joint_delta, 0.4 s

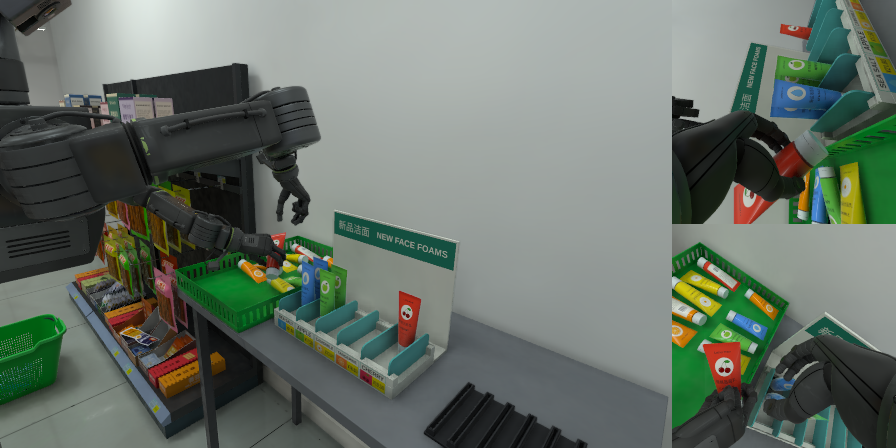R joints 103 13 -108 79 87 -69 79, 573 3 271, -30 12 -95, 94 -16 -32, 32, tips 13 17 105, 20 62 105, 5 61 105, -8 34 55, -18 33 50. L joints 63 36 -98 108 -10 -50 47, 547 39 144, 66 14 -74, -49 82 -29, 33, tips 13 -15 105, 20 -60 106, 5 -61 106, -8 -34 48, -18 -34 44. Torso joints 828. Base. Camera -7 -740 535, 69 67 -28, 70 -71 1

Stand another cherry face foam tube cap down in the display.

R500500500500500500500499t500500500i500500500m500500500r500500499l500500500 L514517458505389579424485t501478495i499510498m499512496r500500500l500499499 B500500500
